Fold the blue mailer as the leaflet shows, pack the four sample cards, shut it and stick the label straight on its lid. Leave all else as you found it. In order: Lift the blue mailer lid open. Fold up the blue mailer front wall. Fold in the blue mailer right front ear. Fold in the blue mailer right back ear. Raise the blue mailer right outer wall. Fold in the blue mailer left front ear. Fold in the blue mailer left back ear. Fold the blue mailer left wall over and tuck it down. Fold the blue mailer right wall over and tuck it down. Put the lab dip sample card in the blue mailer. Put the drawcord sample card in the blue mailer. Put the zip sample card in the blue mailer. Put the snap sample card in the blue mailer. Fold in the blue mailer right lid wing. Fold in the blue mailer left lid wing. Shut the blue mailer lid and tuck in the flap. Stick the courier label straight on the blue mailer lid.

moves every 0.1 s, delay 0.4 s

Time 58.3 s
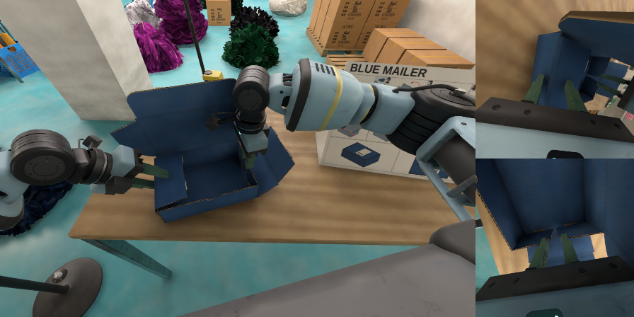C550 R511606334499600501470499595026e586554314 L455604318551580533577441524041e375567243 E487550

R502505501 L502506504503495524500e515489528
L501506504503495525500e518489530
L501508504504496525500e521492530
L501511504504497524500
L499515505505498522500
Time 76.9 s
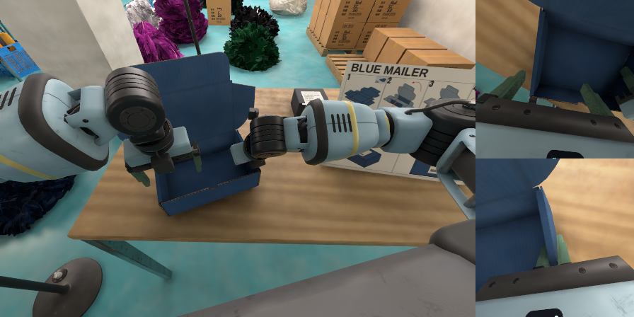C550 R509613344482585549593499536009e595558310 L467592315496599514594499534102e401553273 E487550

R490500457500518500500e464506506 L449500493504514487500
R491500461500516500500e465507504 L458500494503512490500
R493500468500513500500e470503503 L468500496502510492500
R496501480500508500500e479499502 L482500498501506495500
Re492497501 L493500499
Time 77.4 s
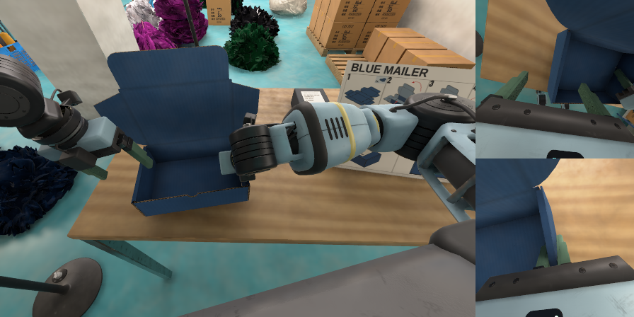C550 R505607329494585552599500513009e587557313 L441587312523596517596475510100e379555251 E487550

R500500499
hold
hold
hold
hold
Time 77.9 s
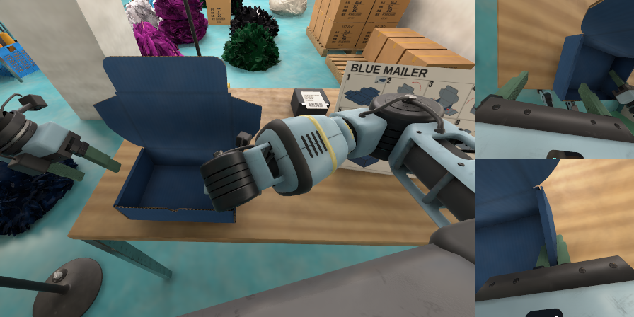C550 R503608317502585553600499497009e574558315 L429587311535592516594465497100e371556238 E487550

L501499499
R499499499 L501499498
L501499499
R500500500500500500500
hold
R500500500
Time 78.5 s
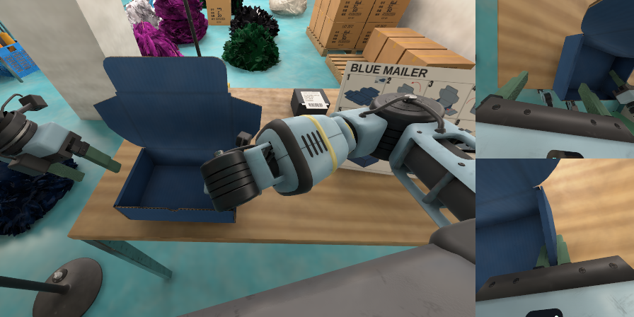C550 R503608317502585552600499497009e574558315 L429587310535592516594465497100e371556238 E487550

B500499500
B499497500
B498494499
B498491499
B497488499
B497485499
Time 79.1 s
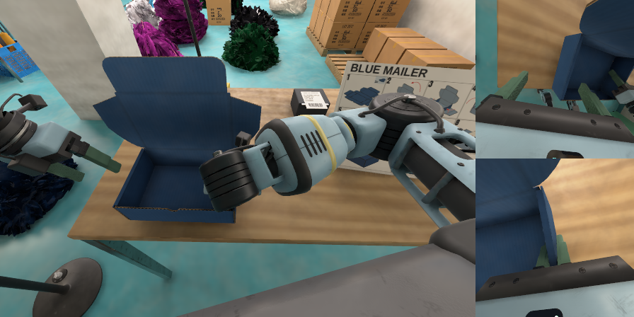C550 R502608317503585552600499497009e574558315 L429587310535592516594465497100e371556238 E487550

B496482498
B495480498
B495478498
B494476498
B493473497
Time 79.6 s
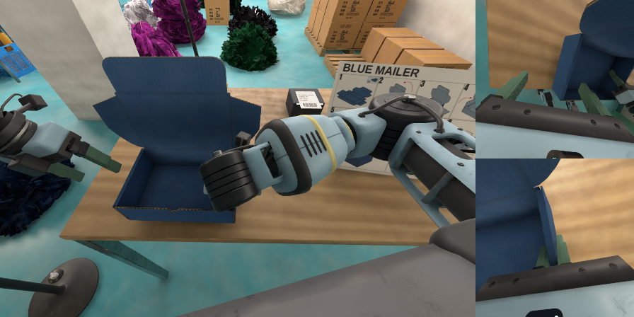C550 R502608317503585552600499497009e575558315 L429587310535592516594465497100e372556238 E487550

B493471497
B493469497
B492468497
B492466497
B492464497
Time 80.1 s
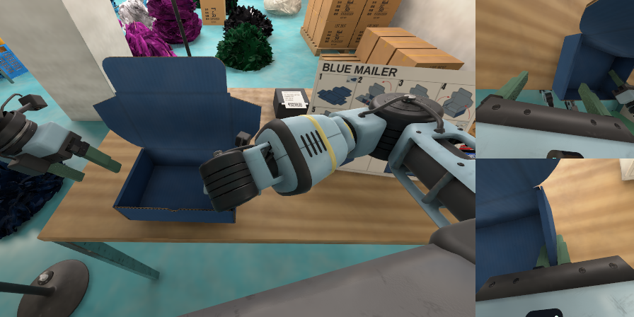C550 R503608317503585552600499497009e574558315 L429587310535592516594465497100e371556238 E487550

B491463496
B491463496
B491462496
B491461496
B490461496
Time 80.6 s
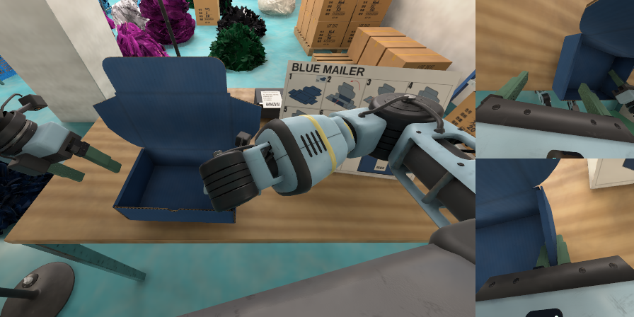C550 R502608317503585552600499497009e576558314 L429587310535592516594465497100e373556238 E487550

B490461497
B491461497
B491461496
B491461496
B491462496
